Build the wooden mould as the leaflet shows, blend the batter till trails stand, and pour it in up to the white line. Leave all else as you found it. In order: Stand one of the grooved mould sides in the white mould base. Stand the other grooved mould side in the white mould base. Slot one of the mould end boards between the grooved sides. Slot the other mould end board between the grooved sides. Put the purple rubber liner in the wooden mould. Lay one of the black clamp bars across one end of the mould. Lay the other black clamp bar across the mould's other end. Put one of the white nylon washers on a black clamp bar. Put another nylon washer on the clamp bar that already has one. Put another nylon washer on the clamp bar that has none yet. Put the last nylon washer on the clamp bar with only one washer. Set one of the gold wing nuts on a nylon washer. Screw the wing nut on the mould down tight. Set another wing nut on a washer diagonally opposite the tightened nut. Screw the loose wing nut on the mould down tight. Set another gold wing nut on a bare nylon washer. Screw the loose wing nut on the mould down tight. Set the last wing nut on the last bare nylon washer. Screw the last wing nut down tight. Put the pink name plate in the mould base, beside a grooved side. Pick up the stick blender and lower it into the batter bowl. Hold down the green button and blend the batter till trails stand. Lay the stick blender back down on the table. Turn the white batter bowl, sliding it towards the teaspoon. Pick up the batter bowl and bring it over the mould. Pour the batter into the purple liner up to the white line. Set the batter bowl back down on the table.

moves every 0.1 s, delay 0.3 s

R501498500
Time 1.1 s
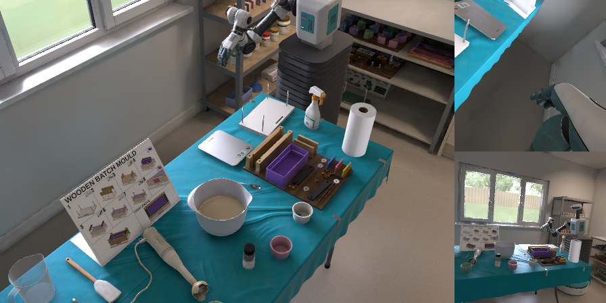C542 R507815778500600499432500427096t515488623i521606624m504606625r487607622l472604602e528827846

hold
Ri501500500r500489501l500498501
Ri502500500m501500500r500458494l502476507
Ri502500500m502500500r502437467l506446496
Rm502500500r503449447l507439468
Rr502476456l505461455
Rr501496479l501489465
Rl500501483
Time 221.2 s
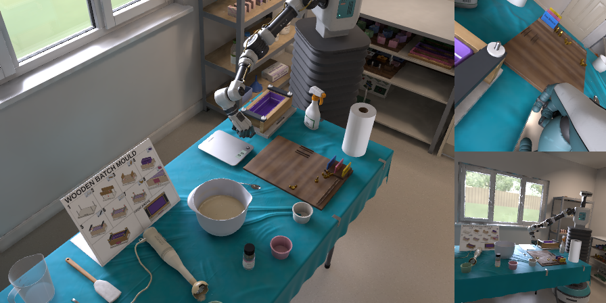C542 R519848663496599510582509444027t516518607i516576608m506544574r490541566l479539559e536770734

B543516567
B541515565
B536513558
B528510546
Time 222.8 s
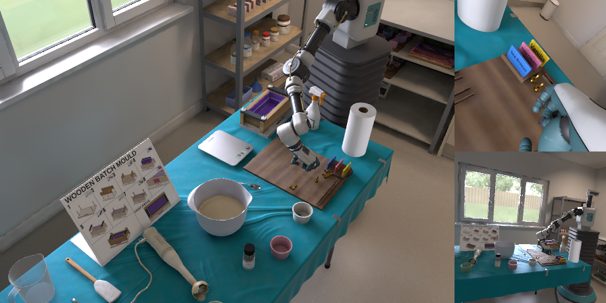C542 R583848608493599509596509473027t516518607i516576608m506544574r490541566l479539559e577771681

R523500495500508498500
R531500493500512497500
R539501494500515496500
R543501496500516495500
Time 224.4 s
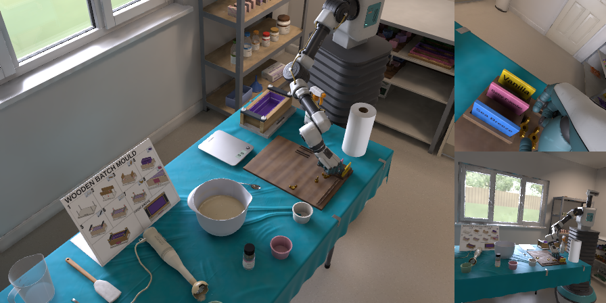C542 R612850605507599509580500441027t516518607i516576608m506544574r490541566l479539559e579780689

R500499501
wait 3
R501499501
R501501501
R502505500
R502507500500501500500
R502508501
R501508501
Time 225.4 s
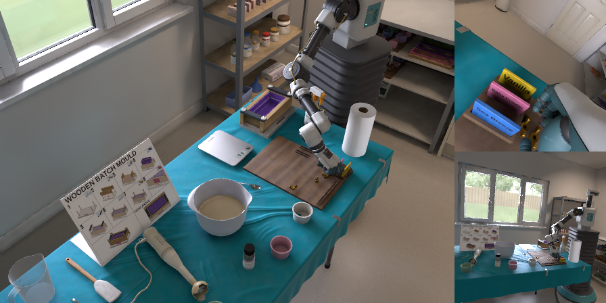C542 R611851605507599509580500441027t516518607i516576608m506544574r490541566l479539559e579780689

R501505501
R501503501
hold
hold
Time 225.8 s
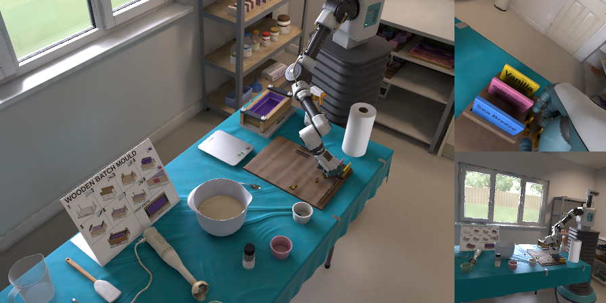C542 R612855605507599510580500440027t516518607i516576608m506544574r490541566l479539559e582782689

hold
Rt501505500i501495500
R500498501
Ri500495500
Rt500502500i500495500
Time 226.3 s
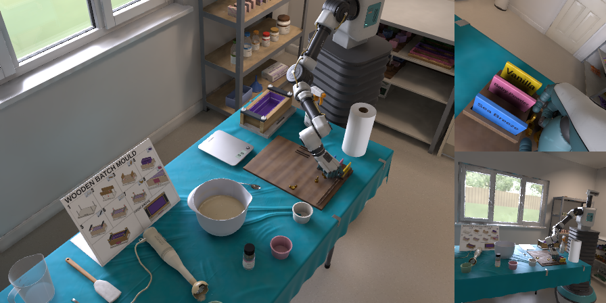C542 R612856605507599510580500440027t516518607i516576608m506544574r490541566l479539559e583782689

Rt499497500i500499500
Rt499499499i500498499m500500499r500500499
Rt500502499i501498499m500500497r500500497l501501498
Rt500502499
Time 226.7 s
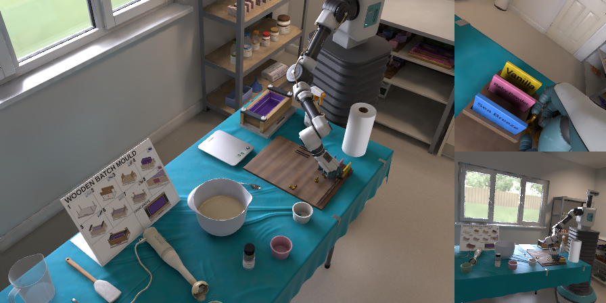C542 R612856605507599510580500440020t517522607i517570608m506544574r490541566l479539559e583782689

Rt501504499i501496499m500500497r500500497l501501497
Ri500495499m500500497r500500497
Rm500500497l500500498
Rm500500497r500500497l500500498
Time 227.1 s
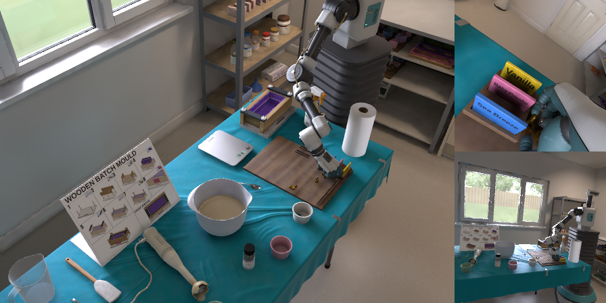C542 R612856605507599510580500440019t516522606i517569607m506544571r490541563l479539558e583782689

Rm500500497l500500498
Rt499502499m500500497r500501497l500501498
R499498502
R497497503
